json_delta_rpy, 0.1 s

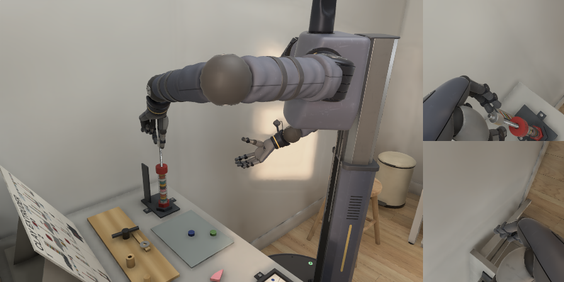R 272 -201 96, 94 32 11, 20 -25 -95, 96, tips 15 -12 123, 21 106 124, 4 106 125, -13 107 122, -28 104 102. L 531 115 254, 0 0 -100, -49 87 0, 28, tips 15 -25 125, 24 -68 126, 6 -69 125, -10 -40 65, -22 -39 58. Base. Camera 279 1027 638, 9 -92 -38, -100 -10 0

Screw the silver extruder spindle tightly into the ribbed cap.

{"left": {"position": {"x": -0.3, "y": -0.1, "z": 0.1}, "rotation": {"roll": -0.1, "pitch": 0.2, "yaw": 6.5}}}
